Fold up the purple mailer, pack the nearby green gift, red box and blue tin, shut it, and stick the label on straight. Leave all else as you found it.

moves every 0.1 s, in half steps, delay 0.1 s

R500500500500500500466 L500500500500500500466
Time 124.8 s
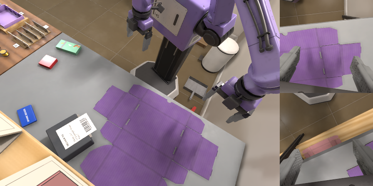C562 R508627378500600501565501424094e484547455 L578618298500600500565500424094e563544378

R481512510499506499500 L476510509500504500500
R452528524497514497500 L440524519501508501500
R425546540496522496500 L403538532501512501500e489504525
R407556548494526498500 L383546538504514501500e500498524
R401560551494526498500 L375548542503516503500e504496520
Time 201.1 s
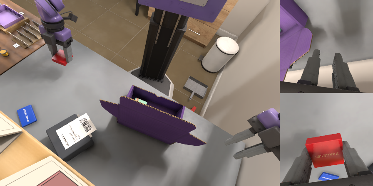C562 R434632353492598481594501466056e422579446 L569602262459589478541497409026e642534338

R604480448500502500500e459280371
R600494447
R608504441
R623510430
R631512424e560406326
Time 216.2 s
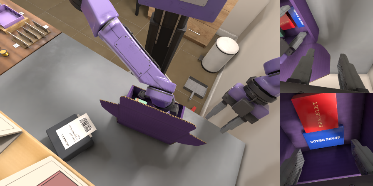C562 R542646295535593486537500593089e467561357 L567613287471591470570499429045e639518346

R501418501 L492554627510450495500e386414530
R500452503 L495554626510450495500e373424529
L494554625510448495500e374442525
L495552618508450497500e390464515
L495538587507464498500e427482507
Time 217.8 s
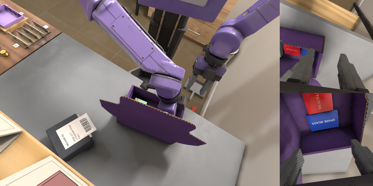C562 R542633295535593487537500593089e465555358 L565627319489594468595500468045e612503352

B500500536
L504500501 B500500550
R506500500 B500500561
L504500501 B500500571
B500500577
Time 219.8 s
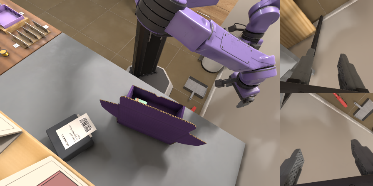C562 R611632325537593507481500598089e512555336 L617626358508594466597500524045e639503410

B498500490
B502500478
B501500463
B500500450
R493494507 L493494507 B499500438
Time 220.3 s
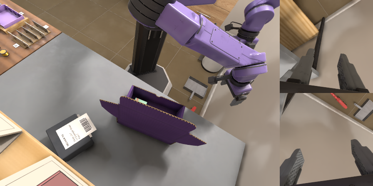C562 R603634321537593505488499599089e503555341 L611627353506594467599500517045e635503403

R494498500 B500500429
B500500422
L500502494 B501500418
L499500499500502500500 B500500417
B500500418
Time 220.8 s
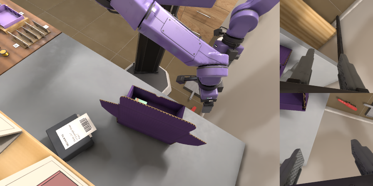C562 R569633311537593495513500599089e477555356 L585627340497594466600500491045e621503381

B500500421
B500500427
B500500435
B500500445
B500500457
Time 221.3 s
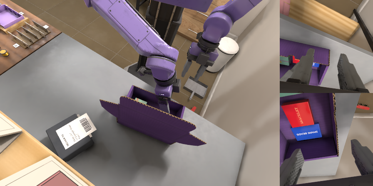C562 R535633311535593486538500593089e458555376 L558627335488594468594500466045e604503365

B500500471
R504500501 L503500500 B500500485
R506500500 L506500500500498500500
hold
hold
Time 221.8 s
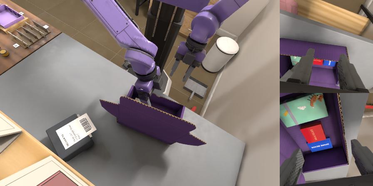C562 R525633312534593484544500590089e454555381 L550627334486594469591500459045e599503363

hold
hold
R461482508497498495460 L503490476500516500500
R423464518495496488460 L505480451500532500500
R387448523492496482468e385496569 L507468429499544501500
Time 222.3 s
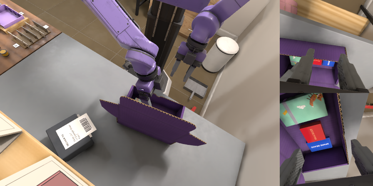C562 R524632312535592483544500590062e450554383 L551626333486594469590500457045e601503363

R373442526492496479500e382502582 L506464420499550501500
R367442521490496481500e391510588 L506464420499550501500e623554470
R366446513490494481500 L511466419499552501500e628572467
R366448504492494482500 L513466418499552501500e619582471
R367450497493494481500 L513464418499552501500e602584475
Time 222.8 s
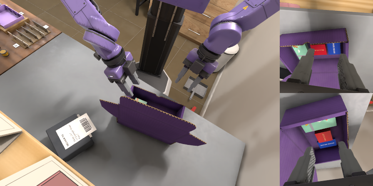C562 R499622316547586479541500591045e429555399 L552620318475594475572500430045e623513357

R367454484493494481500 L514464421500552500500
R375458467492494479500 L514464421500552500500
R390462435492494479500 L515464423499554501500
R411468413490494481500 L515464420499554501500
R443478423493496486500 L516464421499552501500
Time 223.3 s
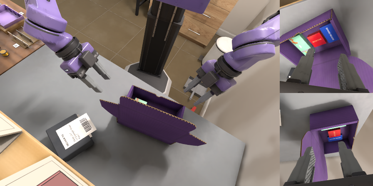C562 R474612308560577476537500593045e426560403 L554612301467594486540501408045e635527353

L515464420499552501500
L515464423499552501500
L514462424499552501500
L515462425499552501500
L514462424499552501500
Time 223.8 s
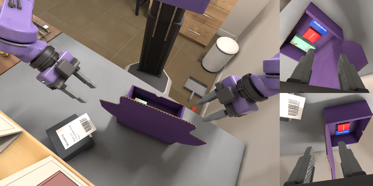C562 R470611303562574476536500593045e429561399 L557605286464593498506501400045e632534348

L515466423500550503500
L511470421499550501500
L500490425499550501500
L487508433499550501500
L484518454499536501500
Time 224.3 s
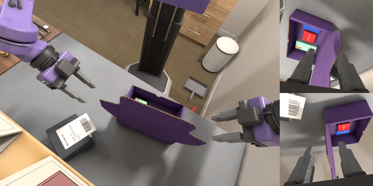C562 R470611302562574476537500593045e429561399 L559600272464593510475501403045e616541340

hold
hold
hold
hold
hold
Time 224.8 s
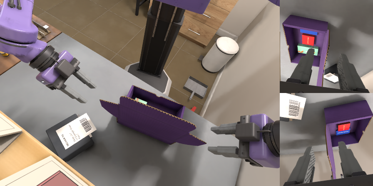C562 R470611302562574476537500593045e429561399 L558602268465593514464500407045e609545338

L500500497500500500500
hold
hold
R499500501
hold
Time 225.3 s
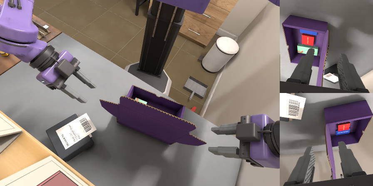C562 R470611302562574476537500593045e429561399 L558602268465593514464500407045e609545338

hold
hold
hold
hold
Le506508500
Le510520498
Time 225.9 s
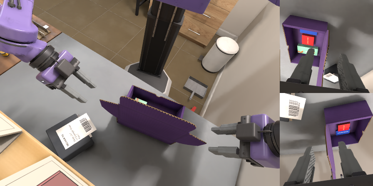C562 R470611302562574476537500593045e429561399 L557602268465593514464500407045e609546338

Le514528499
Le513532498
Le510532498
Le507538495
Le505538497
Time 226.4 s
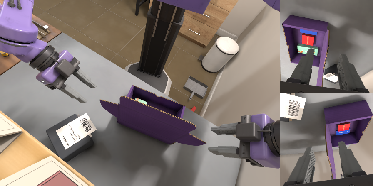C562 R470611302562574476537500593045e429561399 L557602268465593514463500407045e611551337

hold
hold
Le501512501
hold
hold
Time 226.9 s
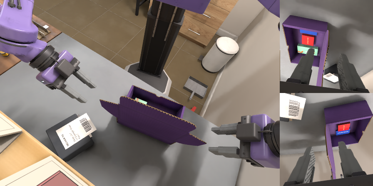C562 R470611302562574476537500593045e429561399 L558602268465593514464500407045e612555337

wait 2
R500500500
Re500512503
Re500526503
Re500534503
hold
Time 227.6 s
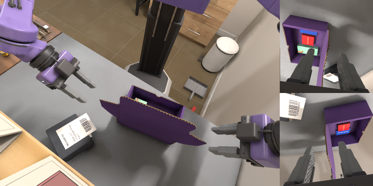C562 R470611302562574476536500593045e429564400 L558602268465593514464500407045e612555337

Re501526501
hold
hold
hold
hold
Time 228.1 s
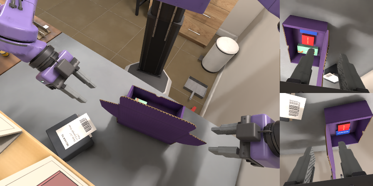C562 R470611302562574476537500593045e429567400 L557602268465593514464500407045e612555337

R504504498 L497506503
R528532490 L485540508
R553562483 L471578517
R568580477 L464602519
R565580475 L464598516e497544500
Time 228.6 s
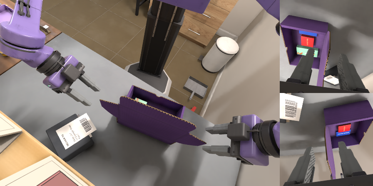C562 R476618301562574476536500593045e432570397 L554611270465593514464500407045e612558336

R546556482 L475570510e496536502
R525530490
hold
hold
hold
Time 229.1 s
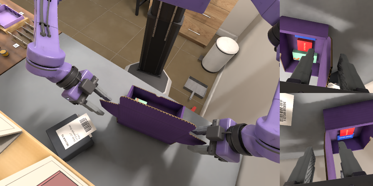C562 R481625298562574476537500593045e436572394 L551620271465593514463500407045e611563336

hold
R500500500500500500460 L500500500500500500460
R500500500500500500460 L500500500500500500460
R500498500500500500460 L500498500500500500470
R500500500500500500488
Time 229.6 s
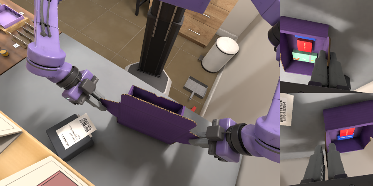C562 R481625298562574476537500593006e436572394 L551620271465593514464500407006e611563336

R500500503500502500500 L501498501500498500500
R503500508500516500500 L502500507500484500500
R507500514500532500500 L504498511500468500500
R510500519497544500500e449488549 L504500517499454501500
R513500522497550500500e451482550 L503500518499448501500
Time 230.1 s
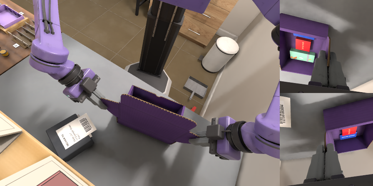C562 R482625299558575468548500588006e431571398 L551620272464593509475500403006e617562337

R514500520497552500500 L503500518499446501500
R517500520499552499500 L501500520499446501500
R518500519499552499500 L501500520499446501500
R521500519496552499500e487452512 L500500521499446501500
R521502519496552499500e493460507 L498500520497446503500
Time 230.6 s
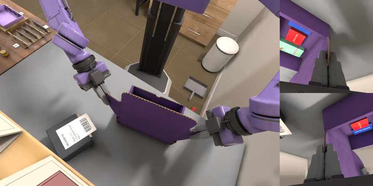C562 R484625303543574448576502565006e425564405 L552620276462592493512498401006e629560341

R524502518494552500500 L497500521497448503500
R524504516494552500500 L496502520496448504500
R525504514494552500500 L494502522496448504500
R525504511493554499500e513528485 L493502520496446504500
R525504508490554499500e520540478 L491502522496446504500e518492510
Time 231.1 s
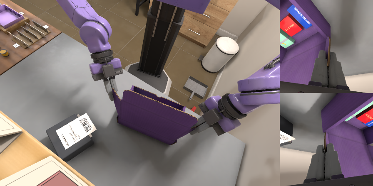C562 R489626307522572434594504535006e425561405 L551620279464591477546495411006e635556344

R524506506490554499500 L490504520495448506500e510490506
R524506503487554499500 L490504520495448509500e510498506
R523506501487554499500 L490506520495448509500e503492503
R524506500487554499500 L488506519495448509500e500494500
R524508500487554499500 L487506518494448510500
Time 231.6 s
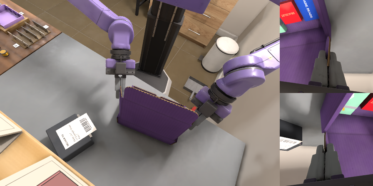C562 R493626308497566425600504499006e430569399 L550621283471587461575495434006e637554345

R524508500486554498500 L487506518492450512500
R521514503479550500500 L490512520485454514500
R520518507470542503500 L494516524476460519500
R518526510461532508500 L500522527466472521500
R514530515454520513500 L503526530459482522500
